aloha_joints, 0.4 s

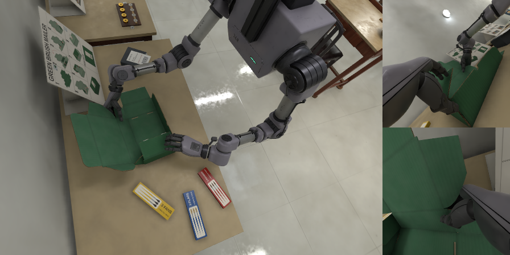R joints 28 -2 70 40 -70 34, 619 -94 830, -13 86 -49, 90 -11 -42, 4, tips 15 40 125, 22 61 125, 5 55 125, -11 52 122, -29 53 110. L joints -15 13 121 72 -44 -61, 446 145 877, 53 -45 -72, -47 55 -69, 71, tips 15 -4 125, 24 -90 125, 5 -90 125, -15 -91 122, -37 -90 109. Torso joints 454. Base. Camera 637 360 1718, -33 -27 -91, -86 48 17
[-0.263, 0.228, 2.116, 1.259, -0.775, -1.068, 0.74, 0.015, -0.004, 0.125, 0.024, -0.090, 0.125, 0.005, -0.090, 0.125, -0.015, -0.091, 0.122, -0.037, -0.090, 0.109, 0.487, -0.027, 1.226, 0.695, -1.215, 0.596, 0.04, 0.015, 0.040, 0.125, 0.022, 0.061, 0.125, 0.005, 0.055, 0.125, -0.011, 0.052, 0.122, -0.029, 0.053, 0.110, 0.454, 0.000, 0.000, 0.000]

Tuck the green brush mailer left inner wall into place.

[-0.262, 0.225, 2.115, 1.254, -0.777, -1.067, 0.74, 0.015, -0.004, 0.125, 0.025, -0.089, 0.126, 0.005, -0.091, 0.125, -0.015, -0.091, 0.122, -0.037, -0.090, 0.108, 0.487, -0.027, 1.227, 0.695, -1.216, 0.596, 0.00, 0.019, 0.072, 0.107, 0.021, 0.043, 0.118, 0.005, 0.044, 0.120, -0.011, 0.049, 0.121, -0.029, 0.053, 0.110, 0.454, 0.000, 0.000, 0.000]
